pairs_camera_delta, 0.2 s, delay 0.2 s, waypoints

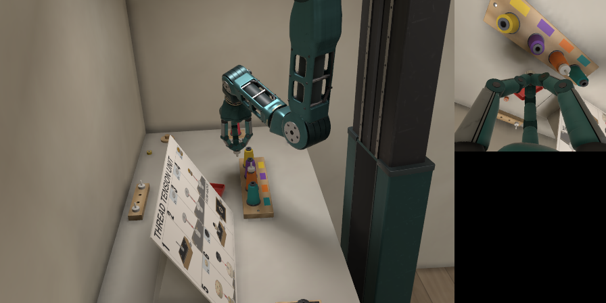R 28 -19 1454, 4 88 47, 11 46 -88, 0, tips 0 -7 152, 7 4 152, -7 4 152. Base. Camera 822, -6 -88 -48

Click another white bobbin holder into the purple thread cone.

position x=+39 y=-9 z=+9 rotation rx=+0.5 ry=+3.6 rz=+0.7 grip=+5 thumb thumb_x=+0 thumb_y=+14 thumb_z=-8 index index_x=-18 index_y=-11 index_z=-13 middle middle_x=+18 middle_y=-11 middle_z=-13
